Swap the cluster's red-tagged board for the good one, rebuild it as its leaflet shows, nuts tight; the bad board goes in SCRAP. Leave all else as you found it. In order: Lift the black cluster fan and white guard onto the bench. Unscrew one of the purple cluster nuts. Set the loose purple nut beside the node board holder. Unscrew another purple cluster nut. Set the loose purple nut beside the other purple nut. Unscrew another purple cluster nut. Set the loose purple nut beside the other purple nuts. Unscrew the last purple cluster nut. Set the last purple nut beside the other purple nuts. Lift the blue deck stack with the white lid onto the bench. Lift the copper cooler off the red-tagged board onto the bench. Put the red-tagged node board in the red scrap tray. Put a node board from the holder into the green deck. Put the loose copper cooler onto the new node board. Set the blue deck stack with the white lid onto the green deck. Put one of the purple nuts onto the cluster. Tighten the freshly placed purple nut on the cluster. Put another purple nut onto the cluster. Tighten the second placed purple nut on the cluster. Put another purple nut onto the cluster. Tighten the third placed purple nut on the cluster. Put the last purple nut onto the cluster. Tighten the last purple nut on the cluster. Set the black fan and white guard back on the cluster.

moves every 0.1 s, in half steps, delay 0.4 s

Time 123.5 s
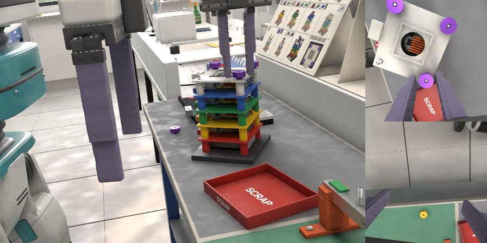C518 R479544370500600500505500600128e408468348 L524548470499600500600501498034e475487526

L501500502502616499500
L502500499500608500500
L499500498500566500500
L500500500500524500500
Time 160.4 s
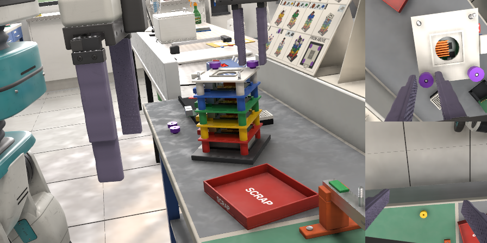C518 R479544370500600500505500600128e408468348 L534548492500600500413500549033e476488539

L500500500500616500500
L501500502500614500500
L500500500500614500500e498494501
L500502500500616500500
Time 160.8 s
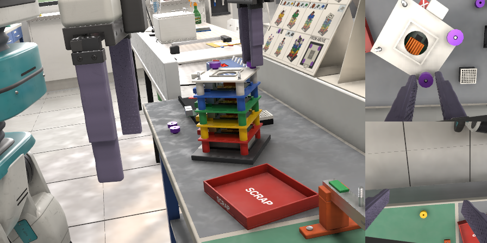C518 R479544370500600500505500600128e408468348 L534548491500600500482500598033e476487539

L500500500502616499500
L499500498500614500500
L500500500500614500500
L500500500500616500500e498494504
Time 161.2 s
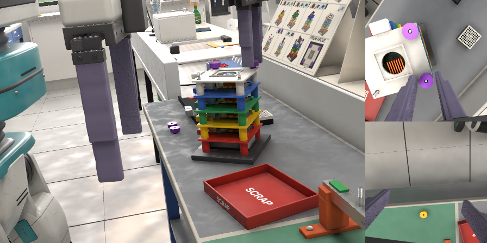C518 R479544370500600500505500600128e408469348 L534548492500600500563500578033e476487539

L500500500500616500500
L503498500499616498500
L500502500500616500500
L500502500500614500500
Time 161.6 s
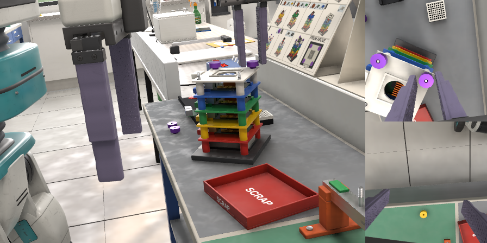C518 R480544370500600500505500600128e408469348 L534548491500600500600500502033e476488539

L499500498500614500500e500494500
L500500500500608500500
L501498502499568498500
hold
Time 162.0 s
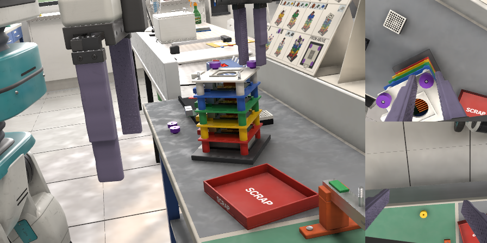C518 R480544370500600500505500600128e408468348 L534548492500600500565500424033e476488539

L500500500500502500500
hold
hold
L500500500500500500488
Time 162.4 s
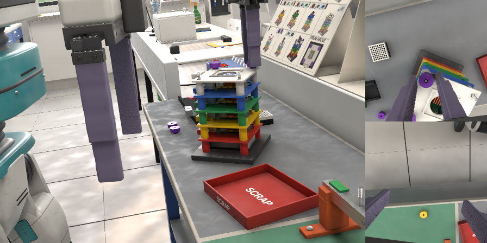C518 R479544370500600500505500600128e408469348 L534548492500600500509500400033e476487539

hold
hold
hold
L500500500500492500500
L500500500500452500500
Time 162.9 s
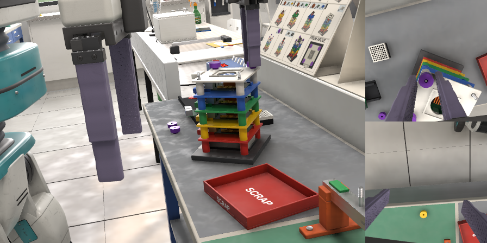C518 R479544370500600500505500600128e408468348 L534548492500600500509500400033e476487539

L500500500500408500500
L500500500500388500500
L500500500500384500500e500498500
L500500500500384500500
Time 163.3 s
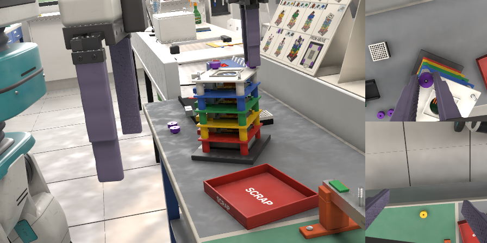C518 R479544370500600500505500600128e408468348 L534548492500600500516500401025e476487539

L500500500500384500500
L500500500500384500500e500498497
L500500500500384500500
L500500500500384500500
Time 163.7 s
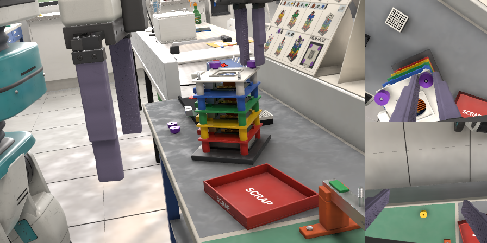C518 R480544370500600500505500600128e408468348 L534548491500600500584500445025e476488539

L500500500498384501500e500496500
L500500500498384501500
L500500500500384500500
L500500500500386500500
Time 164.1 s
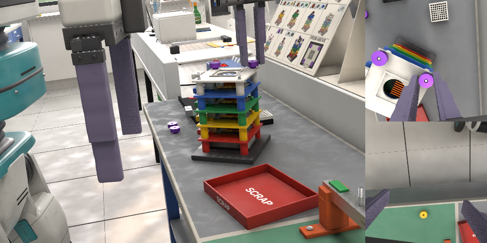C518 R479544370500600500505500600128e408468348 L534548491500600500596500529025e476488539

L500500500500386500500
L500500500500384500500e500496500
L500500500500384500500
L500500500500384500500
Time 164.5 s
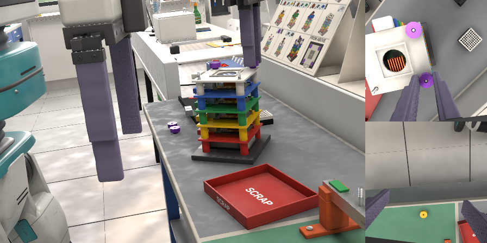C518 R479544370500600500505500600128e408468348 L534548492500600500539500592024e476487539

L500500500500384500500
L500500500500384500500e500496500
L500500500500384500500
L500500500500384500500
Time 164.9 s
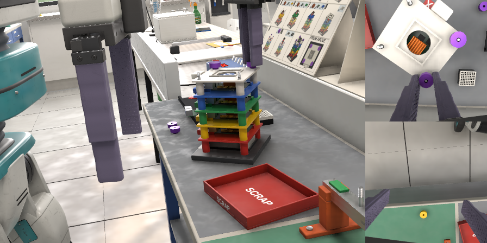C518 R479544370500600500505500600128e408469348 L534548492500600500455500589024e476487539

L500500500500384500500
L500500500500384500500e500494500
L500500500500392500500
L500500500500432500500
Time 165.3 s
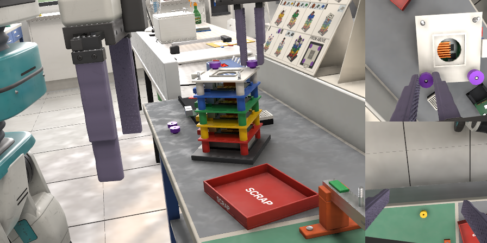C518 R480544370500600500505500600128e408468348 L534548492500600500403500523024e476487539

hold
hold
hold
L500500500500502500509
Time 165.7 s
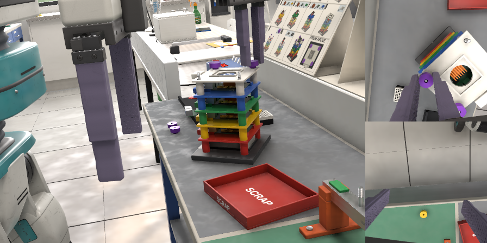C518 R479544370500600500505500600128e408468348 L534548492500600500416500445024e476487539

L500500500500512500500
L500500500500552500500
L500500500500592500500
L500500500500610500500
L500500500500614500500
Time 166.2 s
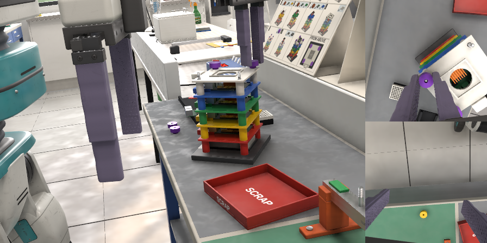C518 R479544370500600500505500600128e408468348 L534548492500600500418500443026e476487539

L500500500500616500500e500494500
L500500500500616500500
L500500500500616500500
L500502500500616500500
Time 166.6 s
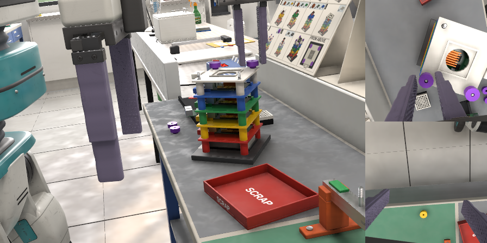C518 R479544370500600500505500600128e408468348 L534548492500600500400500507033e476488539

L500500500500614500500
L500500500501614502500e498494497
L500500500501616502500
L500500500500616500500
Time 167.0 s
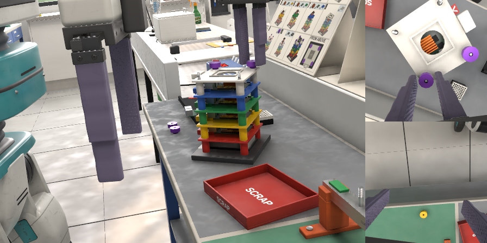C518 R479544370500600500505500600128e408468348 L534548492500600500442500581033e476488539

L500502500500614500500
L501500502500614500500
L500500500500616500500e497496502
L500500500500616500500
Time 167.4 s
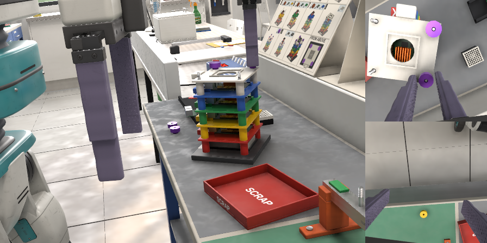C518 R479544369500600500505500600128e408467348 L534548491500600500525500597033e476487539

L500500500500616500500
L500500500499616498500
L500500500499614498500e502496503
L500500500500614500500
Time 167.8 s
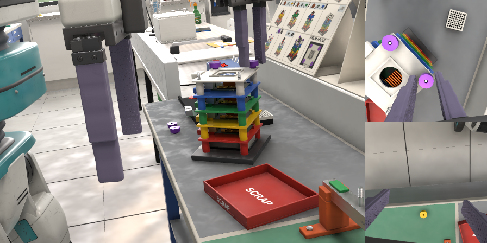C518 R479545370500600500505500600128e408468348 L534548492500600500590500544033e476488539

L499500498502616499500
L500502500500616500500
L501500502500614500500e500494500
L500500500500606500500
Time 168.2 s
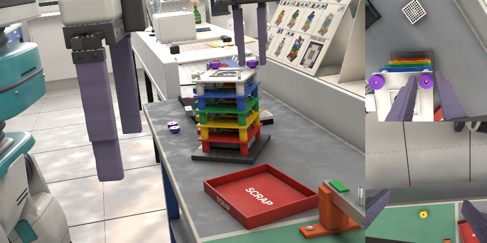C518 R480544370500600500505500600128e408468348 L534548492500600500591500460033e476488539

L502498499499568498500
hold
hold
hold
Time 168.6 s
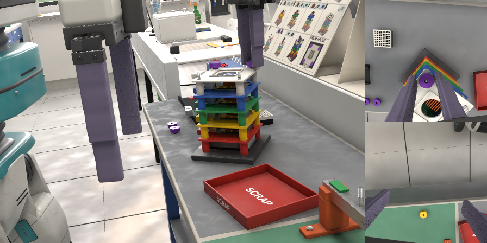C518 R479545370500600500505500600128e408469348 L534548492500600500529500404033e476487539

L500500500500500500488
hold
hold
hold
hold
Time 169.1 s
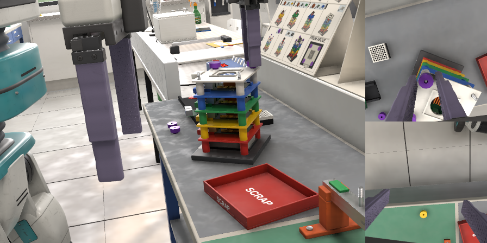C518 R479544370500600500505500600128e408469348 L534548491500600500509500400033e476487539

hold
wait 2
L500500500500474500500
L500500500500428500500
L500500500500396500500
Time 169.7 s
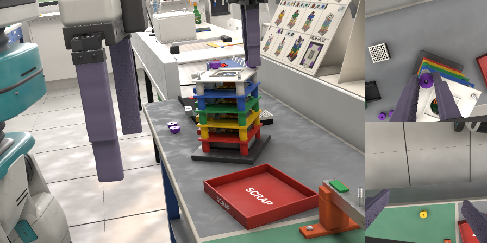C518 R479544370500600500505500600128e408469348 L534548492500600500509500400025e476487539

L500500500500386500500e502494496
L500500500500384500500
L500500500500384500500
L500500500498384501500
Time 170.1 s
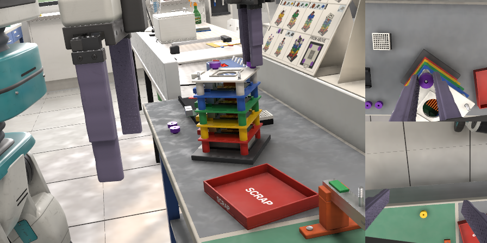C518 R479544370500600500505500600128e408469348 L534548492500600500543500410025e476488539

L500500500498384501500
L500500500500384500500e502496496
L500500500500384500500
L500500500500384500500
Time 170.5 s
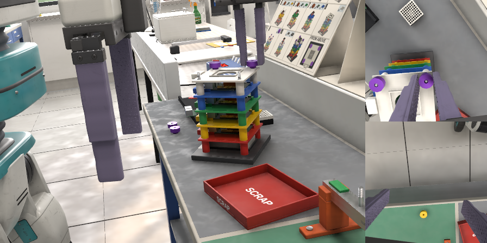C518 R479544370500600500505500600128e408468348 L534548492500600500597500475025e476487539

L500500500500384500500
L502500499500384500500e501496494
L502500499500384500500
L502500499500384500500
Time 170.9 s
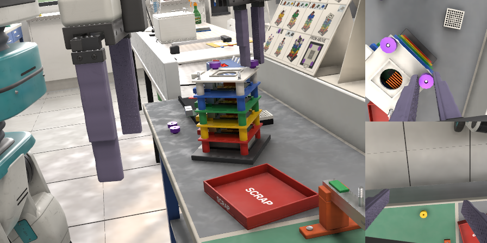C518 R479544370500600500505500600128e408468348 L534548492500600500581500558025e476487539

L500500500500384500500
L500500500500384500500e500496500
L501500502500384500500
L501500502499384498500
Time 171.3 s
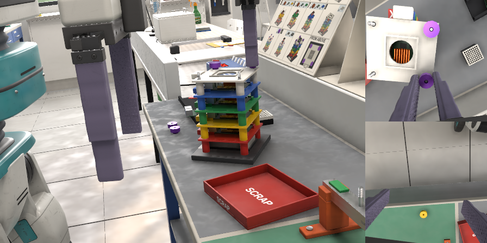C518 R479544370500600500505500600128e408468348 L534548492500600500507500600025e476487539

L501500502499384498500
L501500502500386500500e500494500
L500500500500386500500
L500500500500384500500
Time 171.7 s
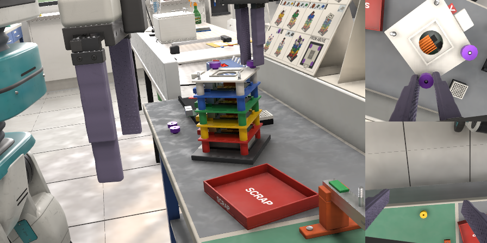C518 R479544369500600500505500600128e408469348 L534548491500600500428500570025e476487539

L500500500500384500500
L500500500500410500500
L500500500500456500500
hold
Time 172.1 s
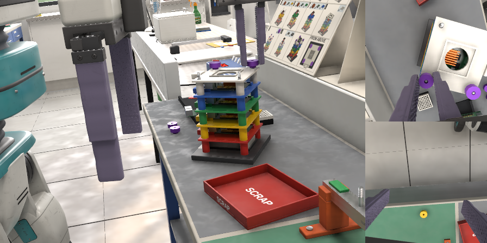C518 R480544369500600500505500600128e408468348 L534548491500600500400500490025e476487539

hold
L498500501500502500515
L498500501500512500508
L500500500500552500500
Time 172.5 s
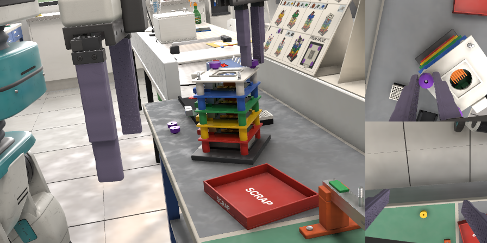C518 R479544370500600500505500600128e408468348 L534548491500600500419500442025e476488539

L500500500500592500500e500492497
L500500500500612500500
L500498500500616500500
L500500500500616500500
L500502500500614500500
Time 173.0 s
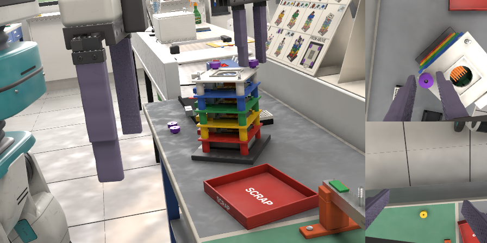C518 R479544370500600500505500600128e408468348 L534548492500600500410500457033e476488539

L500500500500614500500e500498500
L500500500500616500500
L500500500500616500500
L500502500500614500500e500494497
